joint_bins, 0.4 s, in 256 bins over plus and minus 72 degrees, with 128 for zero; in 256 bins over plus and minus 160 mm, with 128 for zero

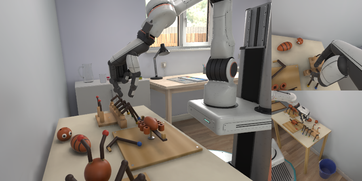R joints -30 -2 117 -56 59 63, 549 168 860, -1 1 -100, 89 -45 -1, 7, tips 21 46 177, 22 88 178, 9 62 105, -14 57 93, -30 56 84. Torso joints 315. Base. Camera 582 763 992, -12 -97 -21, -99 13 -5

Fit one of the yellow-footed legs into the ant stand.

126 136 121 121 148 147 14 128 128 128 128 128 128 128 128 128 128 128 128 128 128 128 128 128 128 128
